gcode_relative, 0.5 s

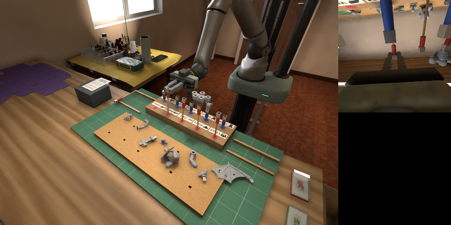R 644 -182 154, 100 -7 2, 7 100 0, 14. Base. Camera 1122 138 491, -66 -44 -61, -56 83 0

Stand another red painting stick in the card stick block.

G91 G1 X1.6 Y1.8 Z-12.4 A-0.8 B0.8 C0.0 S0.0
